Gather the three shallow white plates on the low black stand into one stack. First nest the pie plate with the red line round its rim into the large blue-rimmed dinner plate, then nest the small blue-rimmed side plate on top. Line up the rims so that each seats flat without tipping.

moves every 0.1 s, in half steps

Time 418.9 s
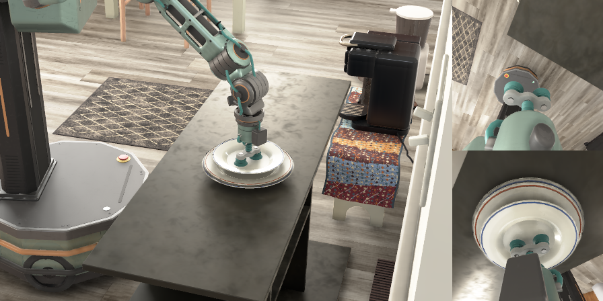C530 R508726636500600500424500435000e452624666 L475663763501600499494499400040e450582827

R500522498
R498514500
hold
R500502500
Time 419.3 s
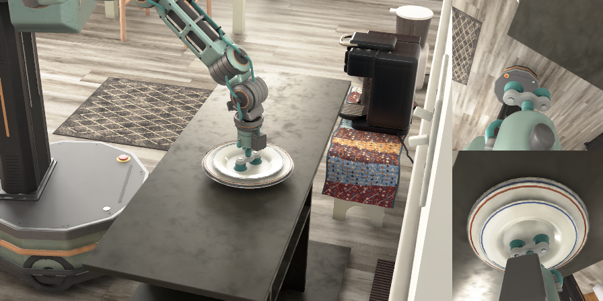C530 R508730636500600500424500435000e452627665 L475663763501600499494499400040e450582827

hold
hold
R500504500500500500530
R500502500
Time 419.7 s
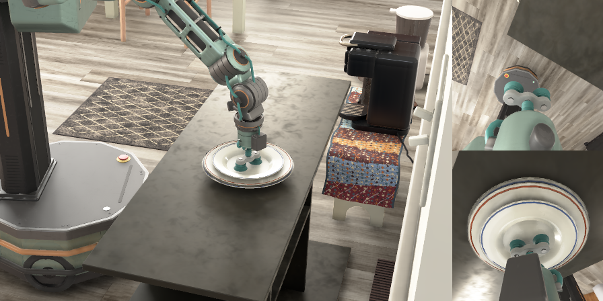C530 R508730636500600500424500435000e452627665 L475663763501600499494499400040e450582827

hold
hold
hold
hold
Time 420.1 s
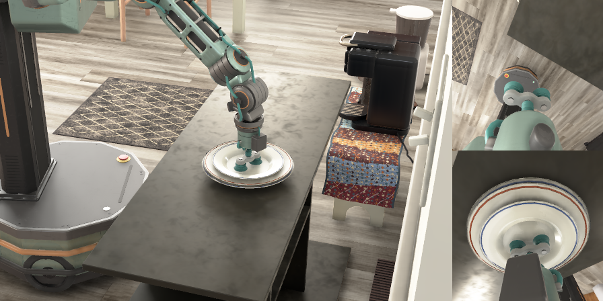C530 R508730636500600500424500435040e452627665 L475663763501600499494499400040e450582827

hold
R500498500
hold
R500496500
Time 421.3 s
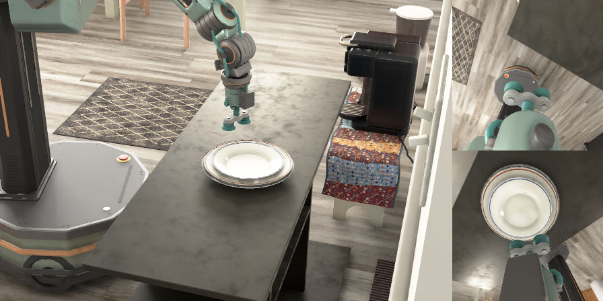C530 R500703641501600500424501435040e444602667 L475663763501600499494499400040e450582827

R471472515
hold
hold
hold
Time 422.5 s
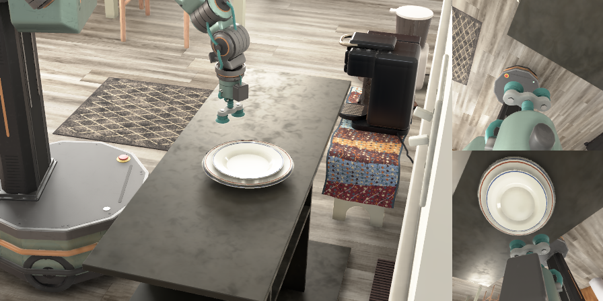C530 R497701642500600501424501435040e441597668 L475663763501600499494499400040e450582827

hold
hold
hold
hold
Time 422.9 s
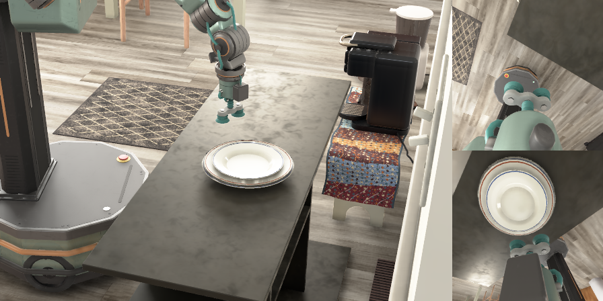C530 R497701642500600501424501435040e441597668 L475663763501600499494499400040e450582827

hold
hold
hold
hold
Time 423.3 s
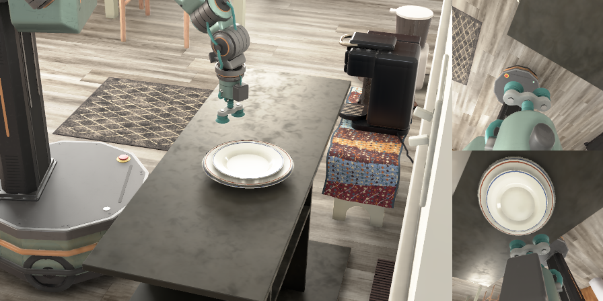C530 R497701642500600501424501435040e441597668 L475663763501600499494499400040e450582827

hold
hold
hold
hold
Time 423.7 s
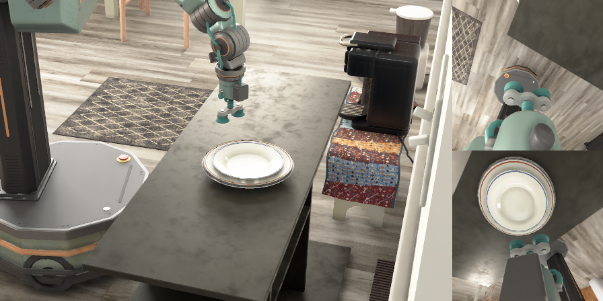C530 R497701642500600501424501435040e441597668 L475663763501600499494499400040e450582827

done
